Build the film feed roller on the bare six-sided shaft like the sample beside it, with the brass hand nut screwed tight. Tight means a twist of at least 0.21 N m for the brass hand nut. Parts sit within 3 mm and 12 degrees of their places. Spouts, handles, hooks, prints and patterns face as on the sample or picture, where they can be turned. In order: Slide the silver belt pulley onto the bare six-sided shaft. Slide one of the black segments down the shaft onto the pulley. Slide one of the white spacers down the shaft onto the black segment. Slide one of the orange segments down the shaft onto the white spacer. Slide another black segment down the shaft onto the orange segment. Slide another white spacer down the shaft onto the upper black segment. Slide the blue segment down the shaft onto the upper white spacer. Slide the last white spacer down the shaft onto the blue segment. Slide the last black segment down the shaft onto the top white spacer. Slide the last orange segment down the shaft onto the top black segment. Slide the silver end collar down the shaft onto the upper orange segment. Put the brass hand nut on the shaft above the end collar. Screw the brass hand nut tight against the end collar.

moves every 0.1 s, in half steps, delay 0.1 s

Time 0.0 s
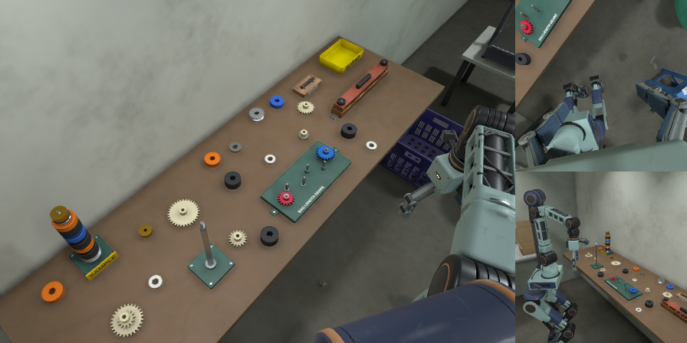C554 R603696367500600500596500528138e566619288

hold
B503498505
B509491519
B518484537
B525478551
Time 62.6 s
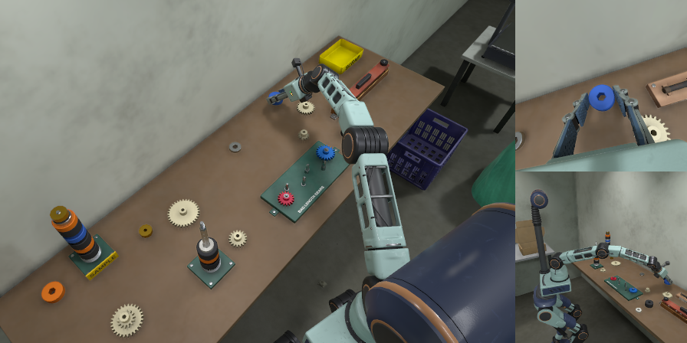C554 R519748521452572550572499570054e566678402

R470456398498480499500
R468458397497474501500
R468458397497470501500e519438455
R467456399497468501500
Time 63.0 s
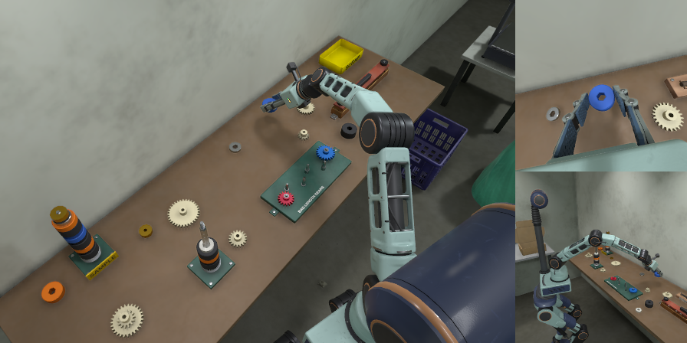C554 R512737497445572542560499580054e572653388

R465456398497466501500
R468458400497466501500
R467456399497466501500
R467456399497466501500
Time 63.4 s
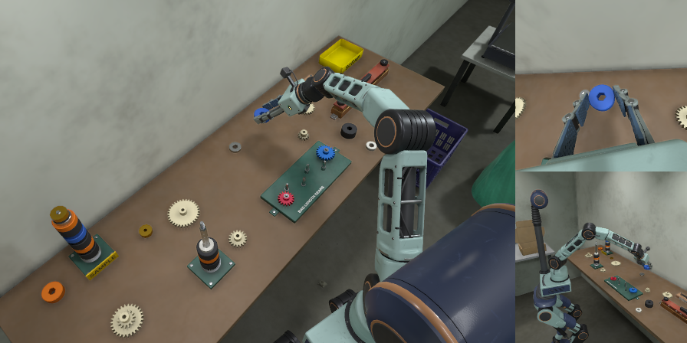C554 R504728475437573527539499592054e575643378

R468456400497466501500
R468456400497466501500
R467456399497466501500
R468456400500466500500
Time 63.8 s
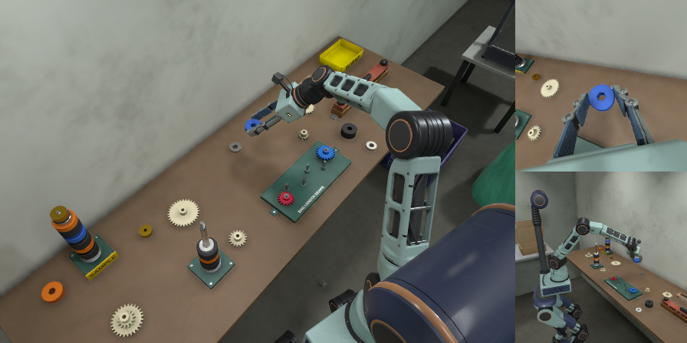C554 R498719456433573513518499598054e576637371

R468454400500466500500
R468454400497466501500
R468454400497466501500
R468454400497466501500
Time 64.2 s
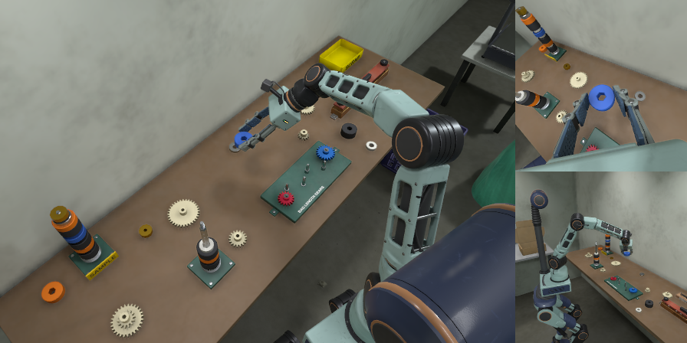C554 R491710434432573496493499600054e575631362

R468454400497466501500
R467456402499466502500
R468456400499466502500
R468458397499468502500
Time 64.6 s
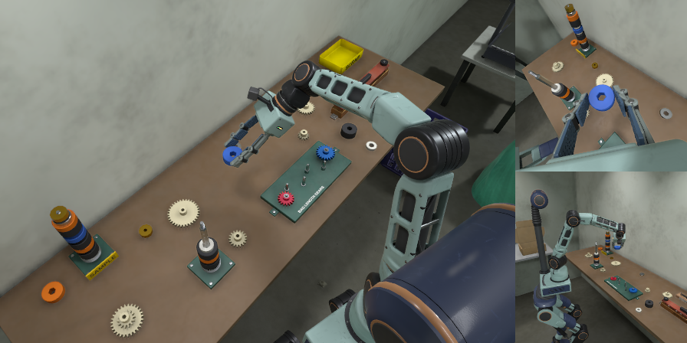C554 R485700412435573480469499595054e573626353

R468462397498468499500
R468470397498470499500
R468480397499476502500
R467488394499482502500
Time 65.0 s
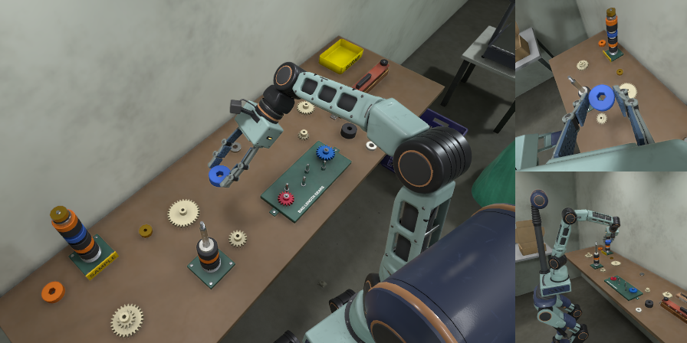C554 R478693389442574465448500585054e570624346

R468498397500488500500
R470504408500492500500
R480506433
R488504459
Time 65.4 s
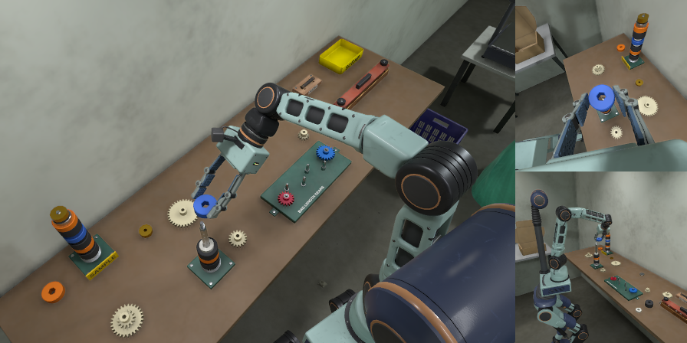C554 R470692367446574459439499580054e568621334

hold
R499500497
hold
hold
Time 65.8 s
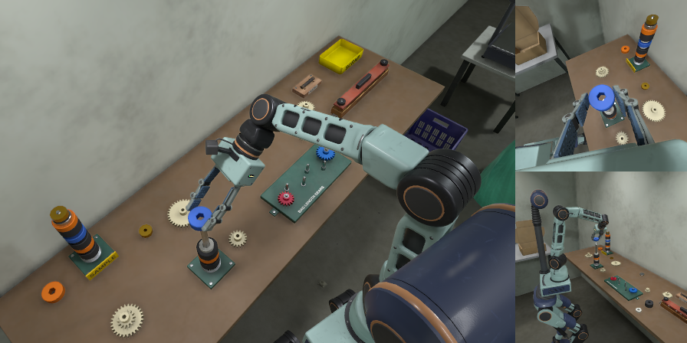C554 R469693361446573459439499579054e567620330

R499510502498500499500
R499522502
R501532503
R502536501
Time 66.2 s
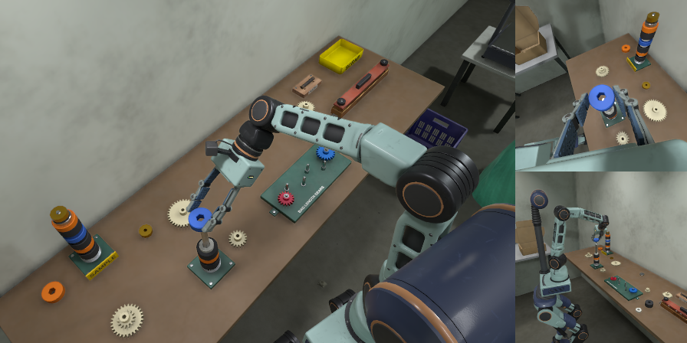C554 R469695362446573458439500579054e567620332

R500534500
R500530500
R500532500
R500538500
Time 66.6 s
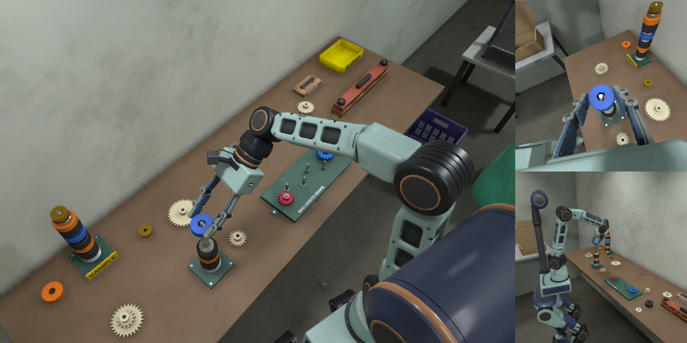C554 R469703362446573458439500579054e567621336

R500558500
R500576500
R500572500
R500558500
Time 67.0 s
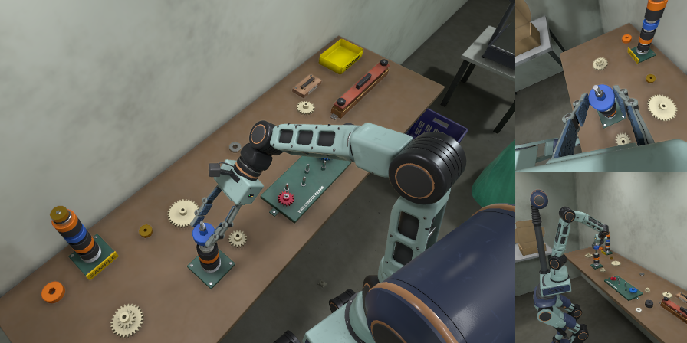C554 R469715362446573458439500579054e566623343

R500538500
R500522500501500498523
R500508500
hold
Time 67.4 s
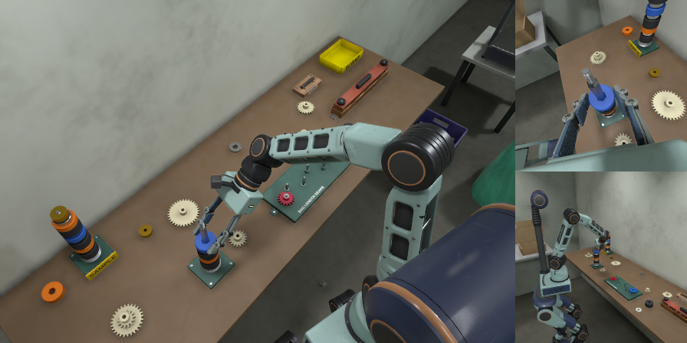C554 R469725362446573458439500579055e566625349

hold
hold
hold
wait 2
R514494509
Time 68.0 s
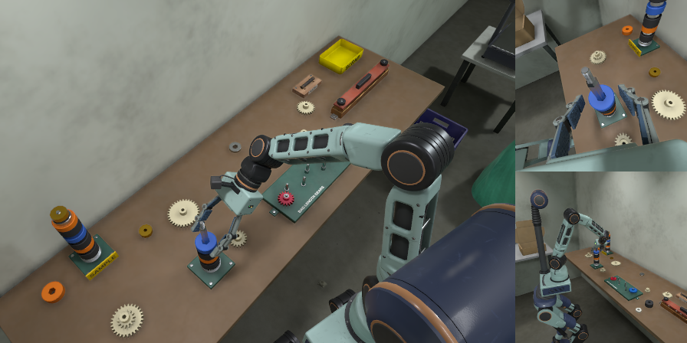C554 R469725362446573458439500579078e565625349

R529488521
R553480540500502500500
R571480556
R582490566500506500500
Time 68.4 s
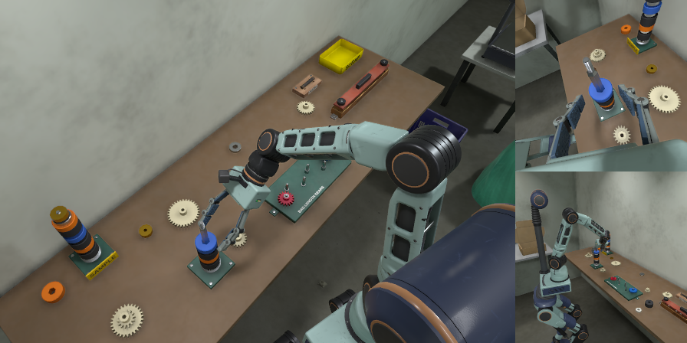C554 R475722367446574459439500580078e568624346

R587502569501510498482
R588512567499516497500
R587518569499522497500
R587518569502526497500
